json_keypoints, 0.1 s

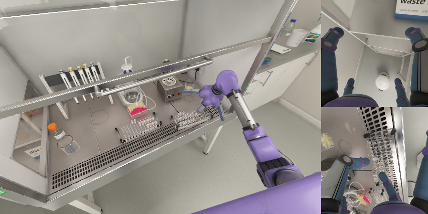R 632 -413 108, 34 10 -94, -64 75 -15, 42, tips 0 -31 179, 146 0 157, 0 31 179, -146 0 157. L 548 781 493, 42 43 -80, 88 -43 22, 195, tips 0 110 179, 110 0 179, 0 -110 179, -110 0 179. Camera 99 -20 731, 68 -17 -72, -24 -97 0
{"right": {"points": [591.8, -425.2, 219.8, 652.3, -436.5, 112.2, 612.6, -390.0, 102.8], "thumb": [0.0, -30.9, 179.2], "index": [146.1, 0.0, 157.3], "middle": [0.0, 30.5, 178.9], "ring": [-146.1, 0.0, 157.3]}, "left": {"points": [498.4, 729.4, 588.9, 642.6, 735.2, 516.9, 454.0, 827.3, 468.8], "thumb": [0.0, 109.8, 178.8], "index": [109.9, 0.0, 178.8], "middle": [0.0, -109.9, 178.8], "ring": [-109.9, 0.0, 178.8]}}

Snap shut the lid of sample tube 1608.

{"right": {"points": [605.5, -427.1, 216.1, 659.0, -438.4, 104.9, 617.1, -393.6, 97.4], "middle": [0.0, 30.6, 179.5]}, "left": {"points": [498.2, 729.5, 589.1, 642.5, 735.0, 517.6, 454.2, 827.4, 468.8]}}
